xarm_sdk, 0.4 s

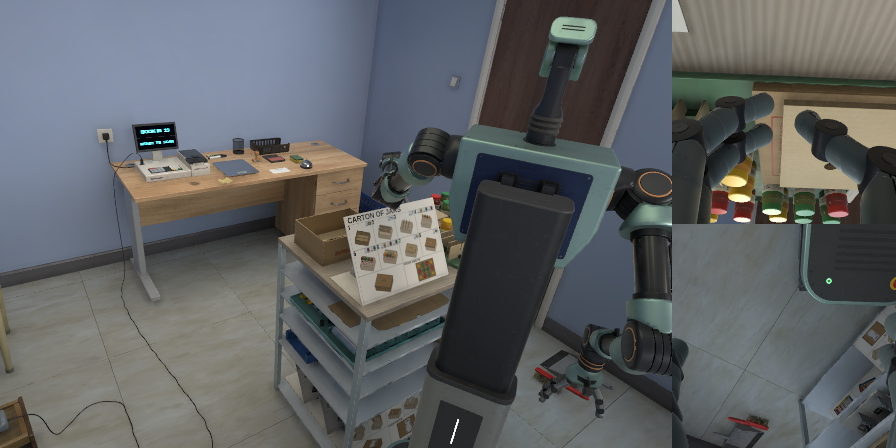R 98 -278 802, 0 1 -100, -9 100 1, 126, tips 0 -75 146, 12 74 147, -12 74 147. L 638 436 1007, 28 -17 -94, 51 86 -1, 14, tips 0 16 145, 12 -15 147, -12 -15 147. Base. Camera -1021 25 1751, 83 34 -45, 42 -90 9
right.set_servo_cartesian([98.2, -277.7, 801.8, 179.5, 0.1, -175.1])
right.set_gripper_position(850)
right.move_thumb(0.0, -74.9, 145.6)
right.move_index(11.5, 73.7, 146.7)
right.move_middle(-11.5, 73.7, 146.7)
left.set_servo_cartesian([637.6, 436.0, 1006.8, -179.7, 19.5, 149.5])
left.set_gripper_position(92)
left.move_thumb(0.0, 16.0, 145.2)
left.move_index(11.5, -14.7, 146.8)
left.move_middle(-11.5, -14.9, 146.6)
base.move(0.0, 0.0, 0.0)

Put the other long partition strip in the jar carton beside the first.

right.set_servo_cartesian([98.2, -277.8, 801.8, 179.5, 0.1, -175.1])
right.move_index(11.5, 73.6, 146.8)
right.move_middle(-11.5, 73.6, 146.8)
left.set_servo_cartesian([704.6, 346.5, 1006.4, -179.3, 18.3, 150.4])
left.set_gripper_position(93)
left.move_thumb(0.0, 16.6, 145.4)
left.move_index(11.5, -14.8, 146.8)
left.move_middle(-11.5, -15.7, 146.9)
